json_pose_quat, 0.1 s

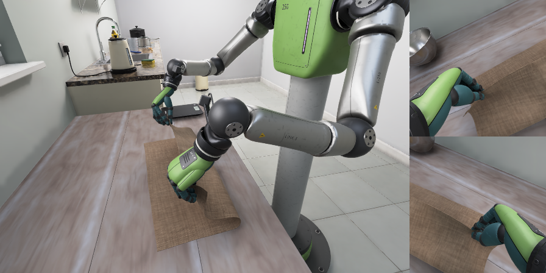R 555 -143 111, -14 42 -90, 99 -2 -16, 0, tips 15 39 125, 21 50 125, 5 48 127, -12 64 121, -28 49 110. L 595 264 114, -21 -25 -94, -97 15 18, 0, tips 17 -43 126, 24 -53 126, 4 -48 126, -13 -47 122, -28 -49 109. Camera 705 668 472, -31 -83 -47, -93 37 -4
{"right": {"position": [0.555, -0.143, 0.111], "rotation": [0.205, -0.706, -0.671, -0.098], "gripper": 0.000, "thumb": [0.015, 0.039, 0.125], "index": [0.021, 0.050, 0.125], "middle": [0.005, 0.048, 0.127], "ring": [-0.012, 0.064, 0.121], "little": [-0.028, 0.049, 0.110]}, "left": {"position": [0.595, 0.264, 0.114], "rotation": [0.165, 0.651, -0.741, 0.026], "gripper": 0.000, "thumb": [0.017, -0.043, 0.126], "index": [0.024, -0.053, 0.126], "middle": [0.004, -0.048, 0.126], "ring": [-0.013, -0.047, 0.122], "little": [-0.028, -0.049, 0.109]}}

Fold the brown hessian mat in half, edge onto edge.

{"right": {"position": [0.568, -0.145, 0.089], "rotation": [0.225, -0.702, -0.671, -0.077], "thumb": [0.017, 0.059, 0.117], "index": [0.020, 0.040, 0.122], "middle": [0.005, 0.041, 0.123], "ring": [-0.012, 0.063, 0.121]}, "left": {"position": [0.610, 0.261, 0.092], "rotation": [0.181, 0.649, -0.739, 0.006], "thumb": [0.018, -0.065, 0.117], "index": [0.020, -0.038, 0.121], "middle": [0.005, -0.042, 0.123]}}
